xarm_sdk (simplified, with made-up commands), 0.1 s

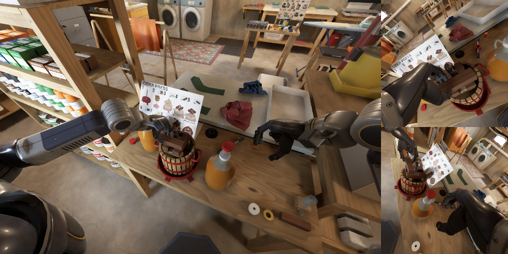R 382 -187 1130, -6 12 -99, 90 45 0, 44, tips 14 17 124, 24 76 125, 6 76 126, -10 40 66, -21 39 60. L 466 160 1030, -4 -12 -99, -96 29 0, 24, tips 15 -27 124, 23 -66 126, 6 -66 125, -10 -43 56, -22 -42 51. Base. Camera 113 9 1493, 67 8 -74, 12 -99 0
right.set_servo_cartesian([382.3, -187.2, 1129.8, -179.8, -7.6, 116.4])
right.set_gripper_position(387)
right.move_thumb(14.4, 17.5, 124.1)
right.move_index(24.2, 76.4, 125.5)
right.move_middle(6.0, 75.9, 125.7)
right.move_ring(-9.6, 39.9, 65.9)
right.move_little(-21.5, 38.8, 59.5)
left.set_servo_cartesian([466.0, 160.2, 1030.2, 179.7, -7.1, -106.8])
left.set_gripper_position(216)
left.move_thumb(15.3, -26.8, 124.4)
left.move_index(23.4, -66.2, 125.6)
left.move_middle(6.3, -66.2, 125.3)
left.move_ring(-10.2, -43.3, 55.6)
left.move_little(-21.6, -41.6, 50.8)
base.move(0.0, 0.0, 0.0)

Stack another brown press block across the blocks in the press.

right.set_servo_cartesian([362.3, -227.3, 1086.1, -179.3, -7.6, 109.9])
right.set_gripper_position(389)
right.move_thumb(14.6, 17.3, 124.1)
right.move_ring(-9.6, 40.4, 65.9)
right.move_little(-21.3, 38.8, 59.5)
left.set_servo_cartesian([466.6, 158.9, 1030.6, 180.1, -7.0, -106.8])
left.set_gripper_position(79)
left.move_thumb(18.2, -52.7, 115.7)
left.move_index(21.8, -52.7, 121.5)
left.move_middle(5.9, -53.9, 120.5)
left.move_ring(-10.4, -42.8, 55.6)
left.move_little(-20.9, -41.4, 51.2)
